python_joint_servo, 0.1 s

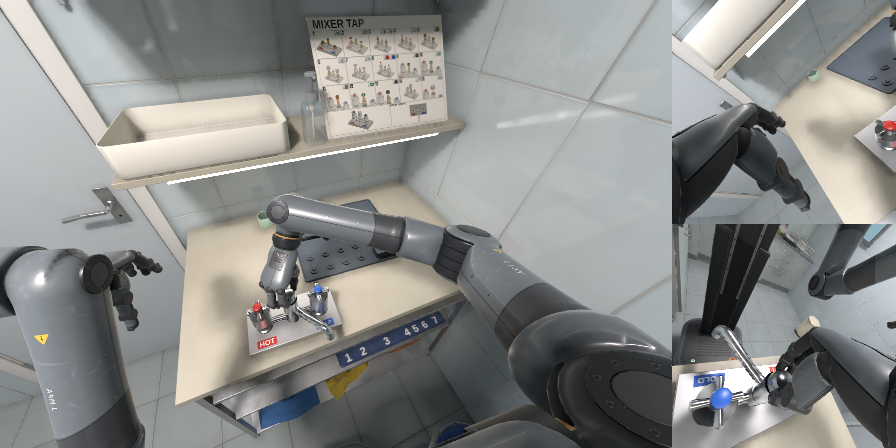R joints 57 32 -57 91 101 -88 -79, 471 9 141, 0 0 -100, -80 61 0, 28, tips 16 18 124, 25 61 125, 6 63 124, -14 43 56. L joints 11 8 2 138 7 -112 7, 468 267 272, 0 0 -100, -100 0 0, 96, tips 17 13 122, 29 -106 123, 6 -107 125, -18 -107 121. Torso joints 761. Base. Camera 131 -21 682, 71 -19 -68, -26 -96 0
right.servo_j([1.002, 0.564, -1.003, 1.590, 1.771, -1.537, -1.383])
right.gripper.move(0.028)
right.move_thumb(0.016, 0.018, 0.124)
right.move_index(0.025, 0.061, 0.125)
right.move_middle(0.006, 0.063, 0.124)
right.move_ring(-0.014, 0.043, 0.056)
left.servo_j([0.185, 0.136, 0.030, 2.415, 0.116, -1.946, 0.125])
left.gripper.move(0.096)
left.move_thumb(0.017, 0.013, 0.122)
left.move_index(0.029, -0.106, 0.123)
left.move_middle(0.006, -0.107, 0.125)
left.move_ring(-0.018, -0.107, 0.121)
torso.move(0.761)
base.move(0.000, 0.000, 0.000)

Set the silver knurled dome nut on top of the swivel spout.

right.servo_j([0.937, 0.646, -0.994, 1.714, 1.702, -1.352, -1.112])
right.gripper.move(0.013)
right.move_thumb(0.020, 0.047, 0.117)
right.move_index(0.024, 0.049, 0.121)
right.move_middle(0.006, 0.050, 0.119)
right.move_ring(-0.013, 0.043, 0.056)
left.servo_j([0.185, 0.136, 0.032, 2.414, 0.118, -1.946, 0.124])
